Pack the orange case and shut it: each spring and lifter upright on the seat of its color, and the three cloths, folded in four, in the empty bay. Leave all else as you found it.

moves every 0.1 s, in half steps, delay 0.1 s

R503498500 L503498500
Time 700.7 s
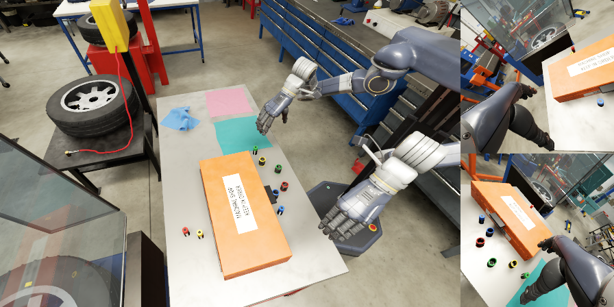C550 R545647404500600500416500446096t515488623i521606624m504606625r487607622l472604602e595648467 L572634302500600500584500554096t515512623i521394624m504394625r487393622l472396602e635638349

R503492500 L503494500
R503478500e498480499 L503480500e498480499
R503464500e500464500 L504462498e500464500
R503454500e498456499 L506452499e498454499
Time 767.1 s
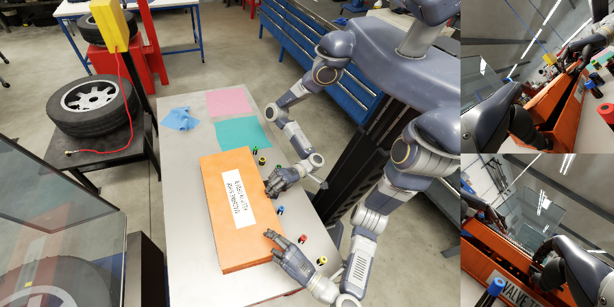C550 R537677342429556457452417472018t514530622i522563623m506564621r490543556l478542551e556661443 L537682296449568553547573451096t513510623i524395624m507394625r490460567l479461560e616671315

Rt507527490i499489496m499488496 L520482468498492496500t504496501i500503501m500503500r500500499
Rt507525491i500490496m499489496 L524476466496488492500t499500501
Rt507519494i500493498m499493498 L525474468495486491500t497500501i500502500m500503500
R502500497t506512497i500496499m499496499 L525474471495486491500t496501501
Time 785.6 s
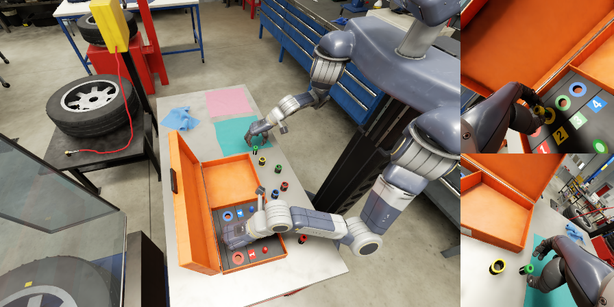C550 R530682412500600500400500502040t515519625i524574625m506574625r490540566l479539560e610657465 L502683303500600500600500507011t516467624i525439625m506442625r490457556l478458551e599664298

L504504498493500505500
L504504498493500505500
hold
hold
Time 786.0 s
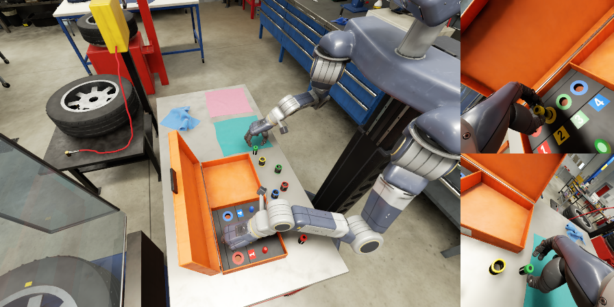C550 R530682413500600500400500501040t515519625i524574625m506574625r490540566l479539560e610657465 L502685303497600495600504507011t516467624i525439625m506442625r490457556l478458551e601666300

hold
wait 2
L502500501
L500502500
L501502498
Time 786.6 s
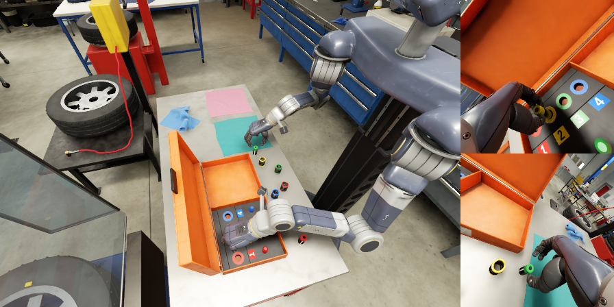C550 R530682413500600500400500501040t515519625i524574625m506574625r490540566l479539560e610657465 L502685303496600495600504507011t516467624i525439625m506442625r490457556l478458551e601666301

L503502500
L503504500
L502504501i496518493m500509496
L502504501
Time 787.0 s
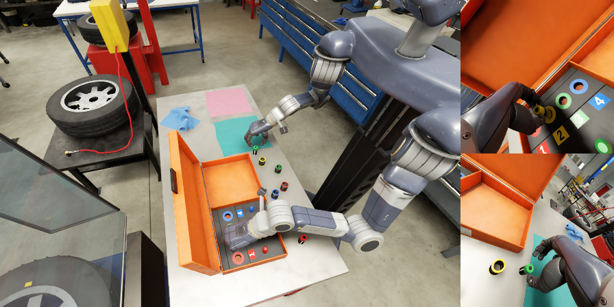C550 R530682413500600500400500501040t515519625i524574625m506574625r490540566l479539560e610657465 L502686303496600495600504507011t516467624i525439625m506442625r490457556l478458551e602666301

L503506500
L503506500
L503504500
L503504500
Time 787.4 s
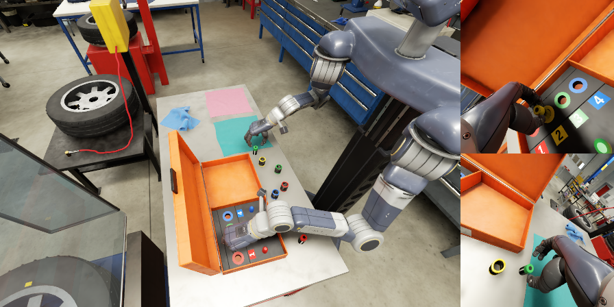C550 R530682413500600500400500501040t515519625i524574625m506574625r490540566l479539560e610657465 L502687303496600495600504507011t516467624i526440625m507442625r490457556l478458551e602666301

L500504500
L500506500i495519492
L503504500
L503504500
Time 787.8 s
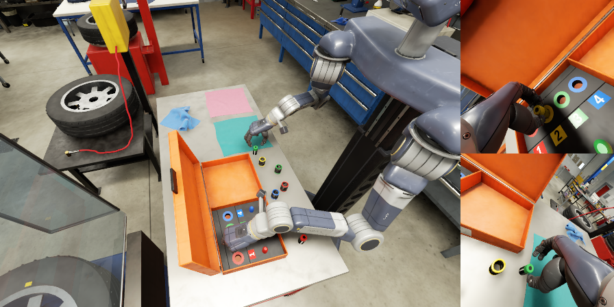C550 R530682413500600500400500501040t515519625i524574625m506574625r490540566l479539560e610657465 L502689303496600495600504507011t516467624i525440625m507442625r490457556l478458551e602666302

L502502501
L502504501
L503504500
L503502500
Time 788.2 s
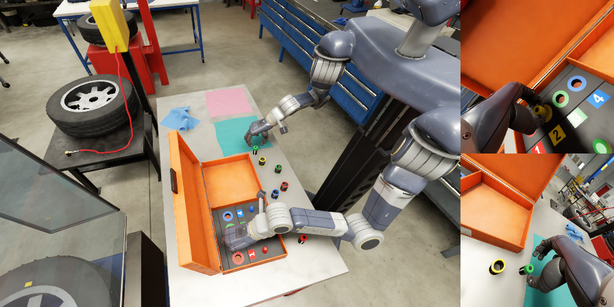C550 R530682413500600500400500501040t515519625i524574625m506574625r490540566l479539560e610657465 L502690303496600495600504507011t516467624i525440625m507442625r490457556l478458551e603667302

L503504500
L502506501
L502498501500500500500
hold
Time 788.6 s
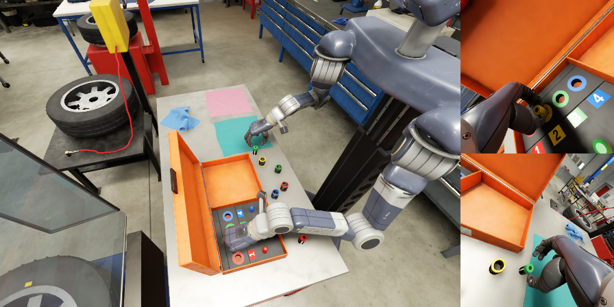C550 R530682413500600500400500501040t515519625i524574625m506574625r490540566l479539560e610657465 L502690303496600495600505507011t516467624i525440625m507442625r490457556l478458551e603667303

Lt504475491
hold
hold
hold
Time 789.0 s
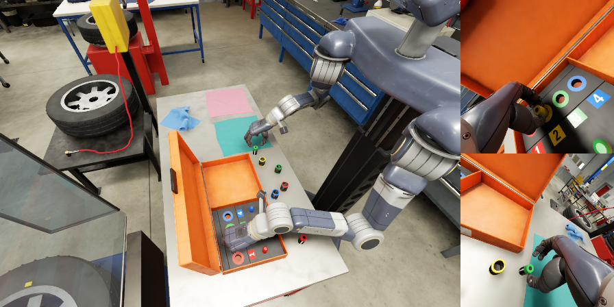C550 R530682412500600500400500501040t515519625i524574625m506574625r490540566l479539560e610657465 L502690303496600495600504507011t516467624i525440625m507442625r490457556l478458551e603667303

R503500500t500501500i500499500m500499500 Lt504476491m499508496
R503510500 L501500498t502488496i497509497m499504498
R504522498 Lt500501500i500499500m501500500
R504528498 Lt500502500i500498500m501498500
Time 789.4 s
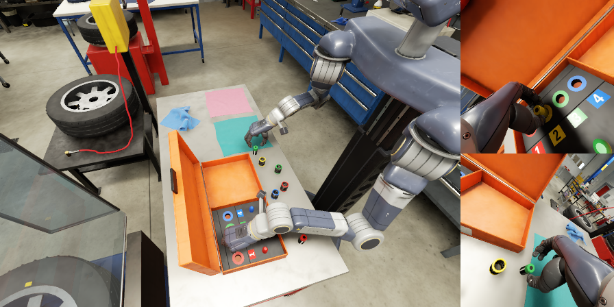C550 R530684412500600500400500501038t515520625i524573625m506573625r490540566l479539560e610657465 L502690303496600495600504507012t516468624i525439625m506442625r490457556l478458551e603667303

R503528500 Lt500501500i501500500m501499500
R502526501 Lt500501500i500499500m500498500
R502522501 Lt500501500
R503516500 Lt500510500i500490500m500487500r500501502l500501501
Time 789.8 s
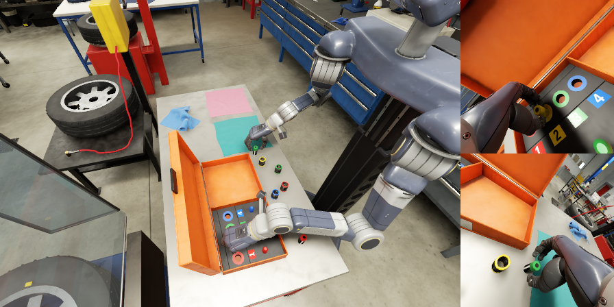C550 R531690412500600500400500502038t515520625i524573625m506573625r490540566l479539560e611655467 L502690302496600495600504507016t516470624i526437625m507440625r490457556l478458551e603667302

R503510500 Li499489500m499487500r500502506l501502505
Lt499506500i499493500m499491500r500502504l500502504
Lr500503504l501502504
Li499502500r500502504l500501504
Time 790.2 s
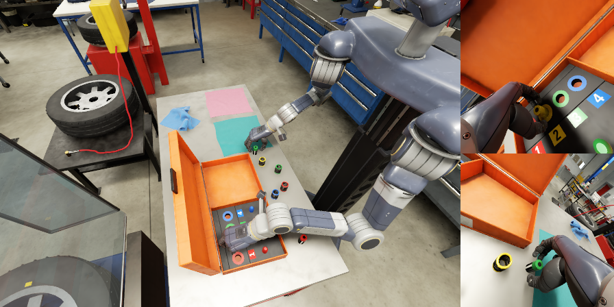C550 R531692412500600500400500502038t515520625i524573625m506573625r490540566l479539560e612654468 L502690303496600495600504507036t515479624i525427625m506428625r490459560l478460555e603667303

Li499501500
hold
Lr500500502l501500502
R501500498
Lr500499501
Lr500499501
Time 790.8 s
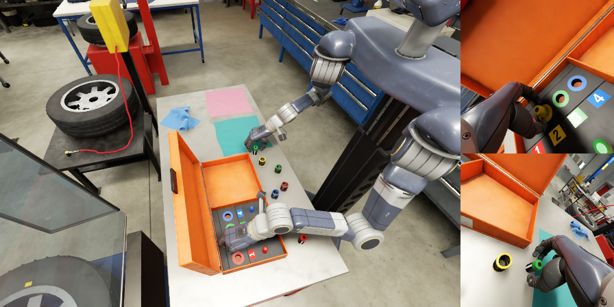C550 R531692412500600500400500501038t515520625i524573625m506573625r490540566l479539560e612654468 L502690303496600495600504507034t515478624i524429625m506428625r490461565l479461559e603667303

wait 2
Rt500505500i500495500m500495500
hold
Rt500505500i500495500m500495500
Rt500505500i500495500m500495500
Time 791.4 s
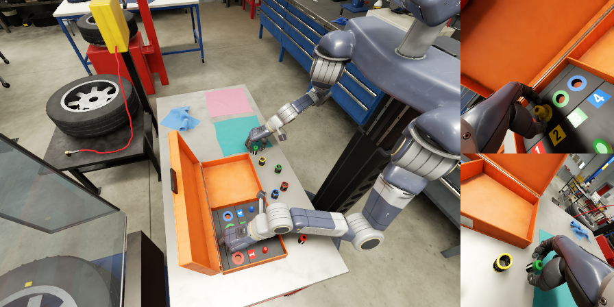C550 R531692412500600500400500501029t515524625i524569625m506569625r490540566l479539560e612655468 L502690303496600495600504507034t515478624i524429625m506428625r490460566l479461560e603667302

Rt500504500i500495500m500495500
Rt500505500i500495500m500495500
Rt500505500i500495500m500495500
Ri500495500m500495500
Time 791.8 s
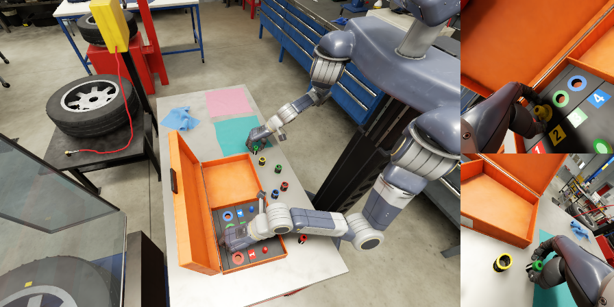C550 R531692412500600500400500501019t515529625i524563625m506564625r490540566l479539560e612655468 L502690303496600495600504507034t515478624i524429625m506428625r490460566l479461560e603667302

Rt499500500i500495500m500500499
Ri500494500
Ri500494500m500501499
Rt500502500i499497500
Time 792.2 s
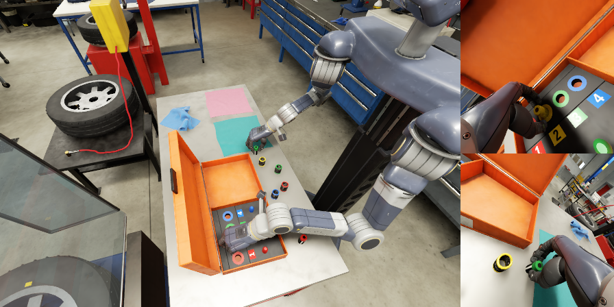C550 R531692412500600500400500501016t515529625i524557626m506563625r490540566l479539560e612655468 L502690303496600495600504507034t515478624i524429625m506428625r490460566l479461560e603667302

Rt501508498i499498499m500497500r500500499l500500499
Rt501510497i499498498m500496499r500500497l501500497
hold
Rt501509498i499496498m500495498r500500497
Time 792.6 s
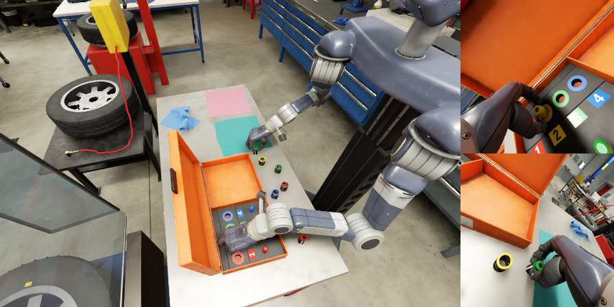C550 R531692412500600500400500501012t515532624i524556625m506563625r490540564l479539558e612655468 L502690303496600495600504507034t515478624i524429625m506428625r490460566l479461560e603667302

Rt501510498m500494498r500500497l501501497
Rt501510497m500493497
Rt500511497i499495499r500500497
R502488501r500500497l500500498 L502492501
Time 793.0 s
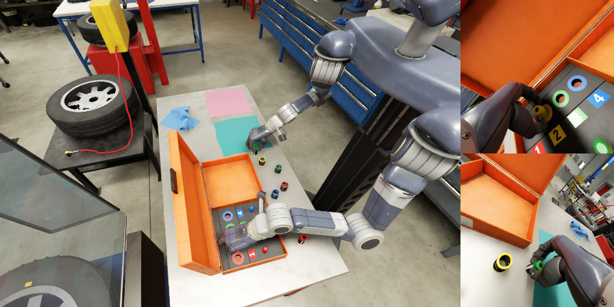C550 R531692412500600500400500501011t515533624i524555625m507563625r490540561l479540555e612655468 L502690303496600495600504507034t515478624i524429625m506428625r490460566l479461560e603667302

R502468501l500500498 L502478501
R501442498e484516485 L503462500
R501420496i499497498m499492497r500501498l500501498 L503450500
R495416483500494500500t501513496i499496498 L510448500
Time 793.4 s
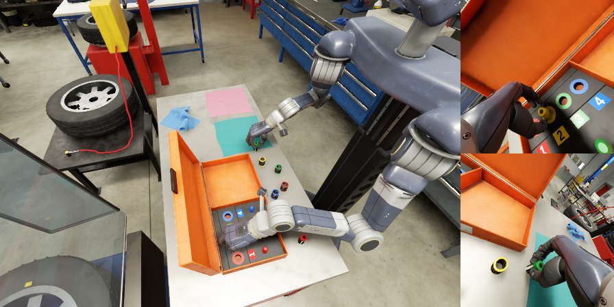C550 R531683412500600500400500501011t515533624i524554625m507563625r490540558l479540553e611656466 L502684303496600495600505507034t515478624i524429625m506428625r490460566l479461560e602666301

R487426462502488501500t502515495m499491496 L522450502
R481446440503482500500t502516495i499495498m500490496r499501499l500501499 L537462501501502498500
R476468423501476498500 L550478501501504498500
R473482415500474500500r499502499 L558490500501506498500
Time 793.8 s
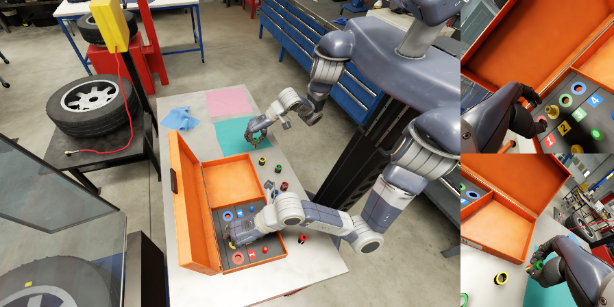C550 R527669402500600500400500491010t515534624i524554624m506563625r490541557l478541551e600668446 L508675303496600495600504506034t515478624i524429625m506428625r490460566l479461560e601665300

R471488414500474500500t501515495m500489496 L560494501501506498500
R471490414500472500500 L559494503501506498500t500501500i500499500m500499500
R471490414499472502500 L559496503501504498500
R472494412499476502500 L557496502502504497500
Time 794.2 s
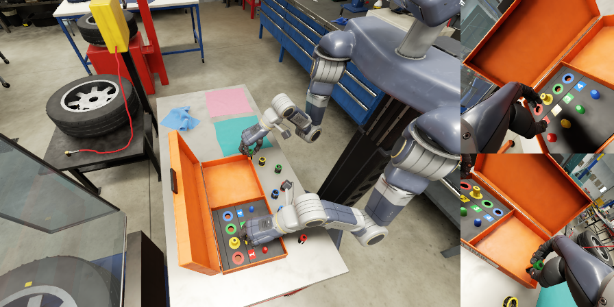C550 R520667383501600501404501471010t515534624i524554624m507563625r490543556l478542551e591671421 L520674303496600496600504501035t515478624i524428625m506428625r490460566l479461560e609669307

R474498413499480502500 L559496503502506497500
R474500413499484502500e485482432 L559496503501506498500
R475502412499488502500 L559496503501506498500
R477506413499490502500 L559494503
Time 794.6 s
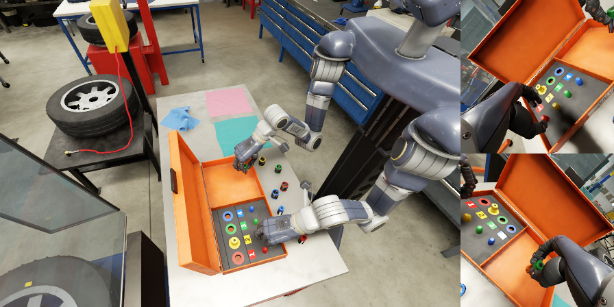C550 R514667364500600501410501457010t515534624i524554624m507563626r490543556l478542551e587668405 L533673303497600498600503498036t515479624i524428625m506428625r490460566l479461560e616671317

R475508415499490502500 L559494503501504498500
R475508415499488502500i499496499m499488495 L559496503502506497500i500499500m500499500
R477508413499488502500 L559498503502506497500
R477510413500490500500 L559502503500506497500
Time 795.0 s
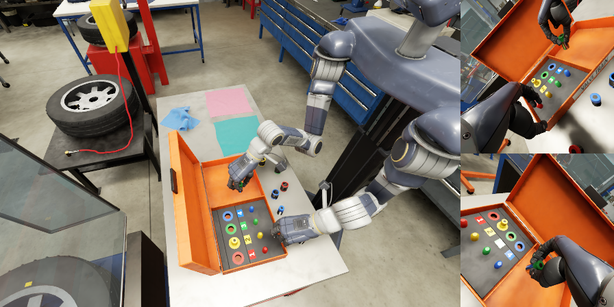C550 R508669344500600501414500449010t515534624i524554625m506563625r490543556l478542551e583663393 L546672303499600499600501494036t515479624i524427625m506427625r490460566l479461560e621671329

R477510413499490502500 L558508504500506497500
R474514416499490502500 L553516506501504498500e505484572
R476524420497490500500 L548526507e503478581
R482536435497492500500 L539532508
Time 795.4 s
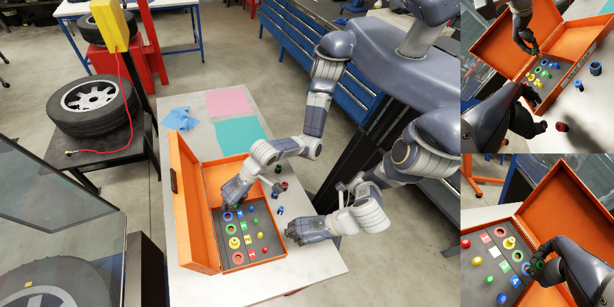C550 R503672325500600501418501442010t515534624i524554625m506563625r490543556l478542551e578657384 L558675304499600500600501491037t515479624i524427625m506427625r490460566l479461560e623668344

R488548457 L531534509
R493550477 L522530507
R496542489 L515522507
R498526496 L511514506
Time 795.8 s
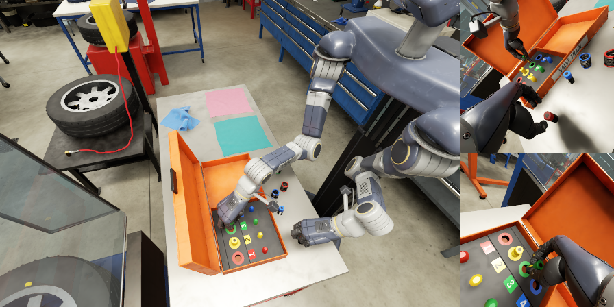C550 R500682316500600501420501440010t515534624i524554625m506563625r490543556l478542551e575654381 L563682305500600500600500491037t515479624i524427625m506427625r490460566l479461560e624663358

R500510500
hold
Rt500515495i499497499m499488494
hold
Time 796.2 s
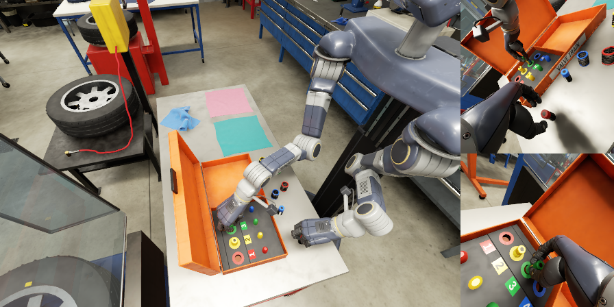C550 R500685315500600500420500440010t515534624i524554625m506563625r490543556l478542551e575655382 L564683306500600500600500491037t515479624i524427625m506427625r490460566l479461560e625661361

hold
hold
hold
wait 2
R503498502499500504500
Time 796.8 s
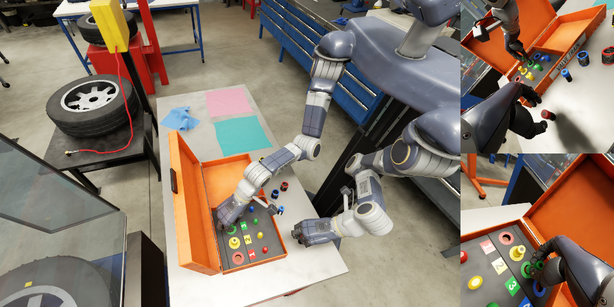C550 R500685315500600500420500440009t515534624i524554625m505563625r490543556l478542551e575655382 L564683306500600500600500491037t515479624i524427625m506427625r490460566l479461560e625661361

R506498502498500506500
R507500501498500506500
R506500499499500504500
hold
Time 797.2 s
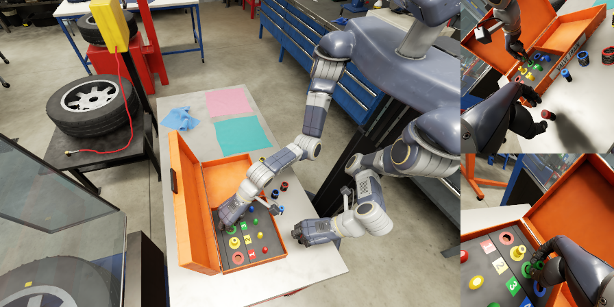C550 R500685315496600499420497441009t515534624i524554625m505563625r490543556l478542551e577656383 L564683306500600500600500491037t515479624i524427625m506427625r490460566l479461560e625661361

R502498501499500502500
R502500501t499515495m500488494
R502502501
hold
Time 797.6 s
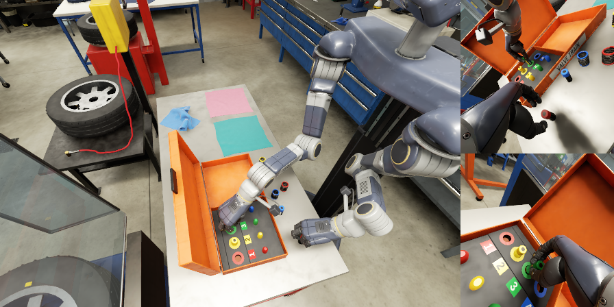C550 R500685315495600499420496441009t515534624i524554625m505563625r490543556l478542551e577657384 L564683306500600500600500491037t515479624i524427625m506427625r490460566l479461560e625661361

R502502504
R502504504
R502504501
R502504501e504496495
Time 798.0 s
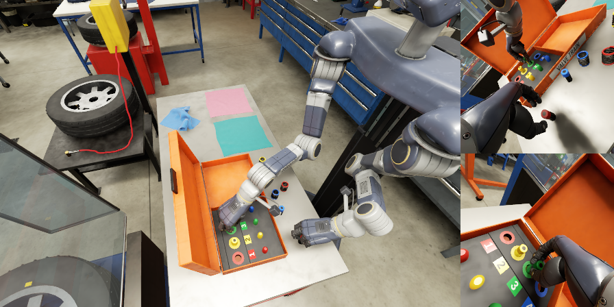C550 R500686315495600499420496441009t515534624i524554625m505563625r490543556l478542551e577657384 L564683306500600500600500491037t515479624i524427625m506427625r490460566l479461560e625661361

R502504501
R502506501
R502506501
R500506503
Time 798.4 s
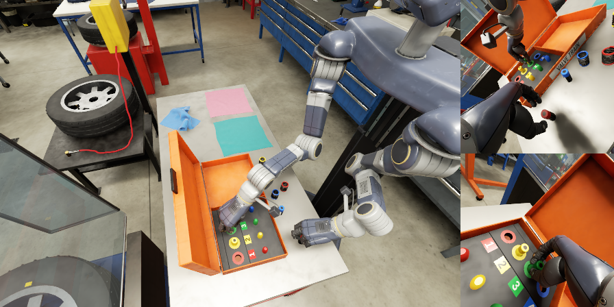C550 R500688315495600499420496441009t515534624i524554625m505563625r490543556l478542551e578657384 L564683306500600500600500491037t515479624i524427625m506427625r490460566l479461560e625661361

R500506503
R502506501
R502504501
hold
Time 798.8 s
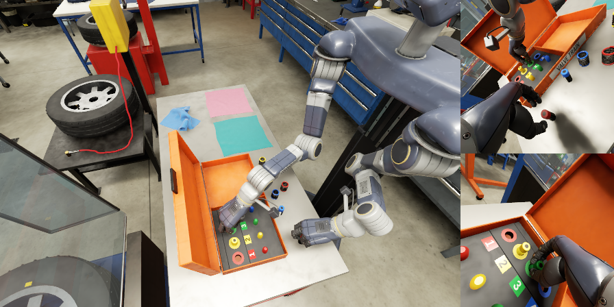C550 R500690315495600499420496441009t515534624i524554625m505563625r490543556l478542551e578657384 L564683306500600500600500491037t515479624i524427625m506427625r490460566l479461560e625661361

R502502501t498515495
R502502501
R502502504
R502504504
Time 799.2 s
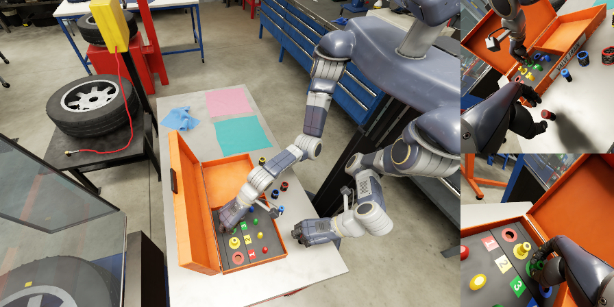C550 R500690315495600499420495441009t514534624i523553625m505563625r490543556l478542551e578657385 L564683306500600500600500491037t515479624i524427625m506427625r490460566l479461560e625661361

R502506501
R502508501
hold
hold
R502498501500500500500
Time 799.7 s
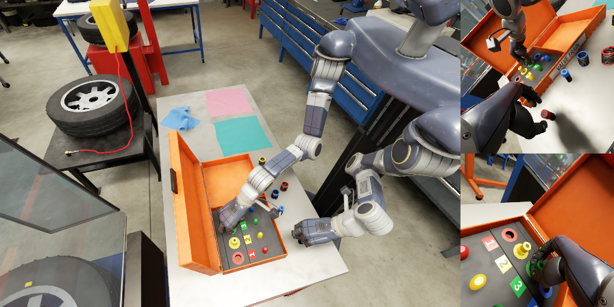C550 R500690315495600498420495441009t513534624i523553624m505563625r490543556l478542551e578657385 L564683306500600500600500491037t515479624i524427625m506427625r490460566l479461560e625661361

Rt501514496i500499500m501487494
hold
R502500501
R502498501
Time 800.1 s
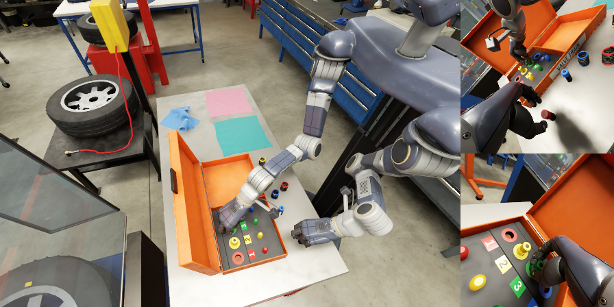C550 R500690315495600499420495441009t514534624i524553625m507563625r490543556l478542551e578657385 L564683306500600500600500491037t515479624i524427625m506427625r490460566l479461560e625661361

hold
hold
hold
hold
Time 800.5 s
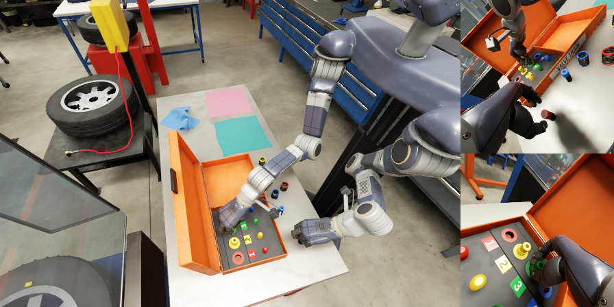C550 R500690315495600499420495441009t514533624i524553625m507563625r490543556l478542551e578657385 L564683306500600500600500491037t515479624i524427625m506427625r490460566l479461560e625661361

R502504504t500508498m499493498 L500510500
R502506504500500500500t500501500i500499500m500499500 L500520497
Rt500498500i500502500m500501500 L501526498
Rt500499500i500501500 L502526501
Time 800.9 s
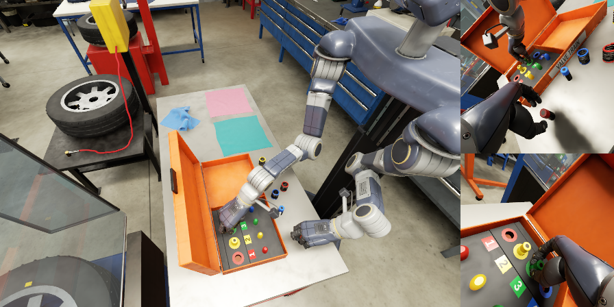C550 R500690315495600498420495441011t513533624i524553625m507564625r490543556l478542551e578658385 L564686305500600500600500491037t515479624i524427625m506427625r490460566l479461560e625661361

Rt500499500i500502500m500501500 L500524503
Rm500499500 L500520503
Rt501491500i501514500m500509500r500499502l500499501 L503512502
Rt501490500i502518500m500512500r501497503l500498505 L502506501
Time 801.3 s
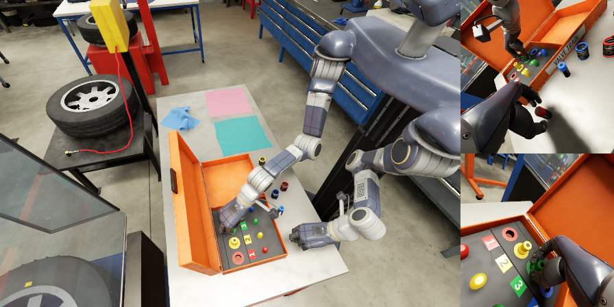C550 R500691315495600499420495441014t513531625i524555625m507565625r490543556l478542551e578658385 L564691305500600500600500491037t515479624i524427625m506427625r490460566l479461560e626660363

Rt501492500i500517500m499511500r500498506l500499504 L502502501
Rt501497500i499507500m499502500r500499504l501498504 L502500501
Rm499495500r500500503l501499504
Rr500500502l501499504
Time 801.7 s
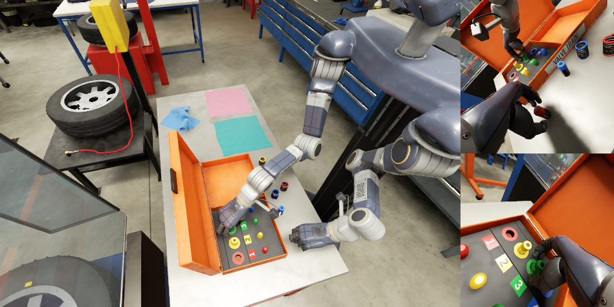C550 R500691315495600499420495441037t515522625i524572625m506576625r490540561l478539556e578658385 L564692305500600500600500491037t515479624i524427625m506427625r490460566l479461560e626659364

Ri500499500r500500502l500501503 Lt500496500i500505500m500505500
Rr500500502l500500502 Lt500495500
Rr500500502 Lt500495500i500505500m500505500
Rr500500502 Lt500496500i500505500m500505500
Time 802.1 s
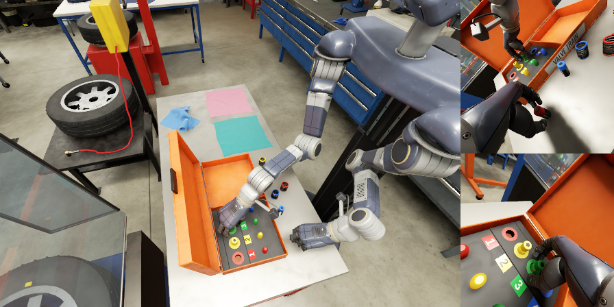C550 R500691315495600499420495441034t515522625i524571625m506571625r490540564l478539559e578658385 L564692305500600500600500491029t515475624i524431626m506431625r490460566l479461560e626659364

Rr500500502 Lt500496500i500505500m500505500
Lt500496500i500505500m500505500
Lt500496500i500506500m500506500
Lt500496500i500506500m500505500
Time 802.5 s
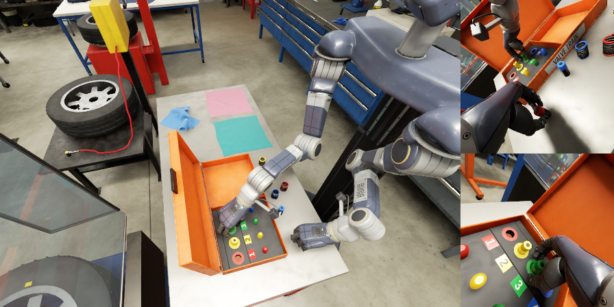C550 R500691315495600499420495441034t515522625i524571625m506571625r490540566l478539560e578658385 L564692305500600500600500491019t515471624i524437626m506436626r490460566l479461560e626659364

Lt500498500i500501500m500506500
Lt500501500m500506500
Lm500506500
Lt500495499i499505499m500501499
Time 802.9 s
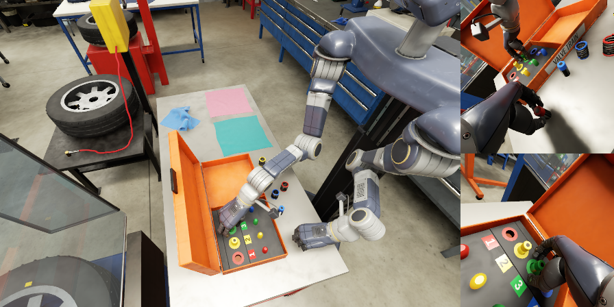C550 R500691315495600499420495441034t515522625i524571625m506571625r490540566l478539560e578658385 L564692305500600500600500491016t515471625i524438626m506443626r490460566l479461560e626659364

Lt501487496i499507498m500503497r500500498l500500498
Lt501486497m500501498r500500497
Lt502486496i499506498m500503498l501500497
Li499508498m500504498r500500497
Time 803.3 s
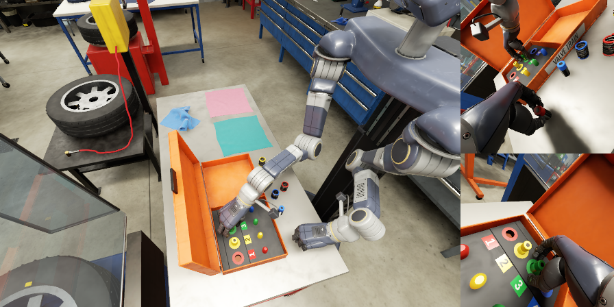C550 R500691315495600499420495441034t515522625i524571625m506571625r490540566l478539560e578658385 L564692305500600500600500491012t514469624i524439626m506443625r490460564l479461558e626659364

Lr500500497l501499497
hold
Lr500500497l500500498
R502496501 L502496501l500500498
